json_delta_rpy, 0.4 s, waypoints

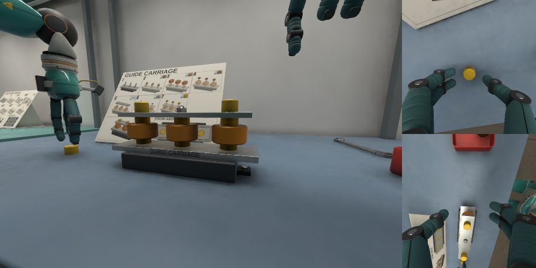R 427 -60 213, 0 -1 -100, -99 -14 1, 75, tips 0 -47 146, 12 45 147, -12 46 147. L 429 430 45, 2 3 -100, -34 -94 -3, 48, tips 0 33 145, 12 -32 147, -12 -32 147. Base. Camera 182 26 99, 95 27 -14, 27 -96 0

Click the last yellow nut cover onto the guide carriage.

{"right": {"position": {"x": 0.1, "y": 0.0, "z": -0.3}, "rotation": {"roll": -0.2, "pitch": 0.2, "yaw": -0.1}, "thumb": {"thumb_x": 0.0, "thumb_y": -0.8, "thumb_z": -0.4}, "index": {"index_x": 0.0, "index_y": 0.6, "index_z": -0.1}, "middle": {"middle_x": 0.0, "middle_y": 0.1, "middle_z": 0.2}}, "left": {"position": {"x": 0.4, "y": 0.1, "z": -4.7}, "rotation": {"roll": 0.1, "pitch": -0.1, "yaw": 0.0}, "grip": 0.37, "thumb": {"thumb_x": 0.0, "thumb_y": -2.1, "thumb_z": 0.0}, "index": {"index_x": 0.0, "index_y": 1.9, "index_z": 0.0}, "middle": {"middle_x": 0.0, "middle_y": 1.8, "middle_z": 0.0}}, "base": {"forward": 0.0, "left": 0.4, "turn_left": 0.0}}
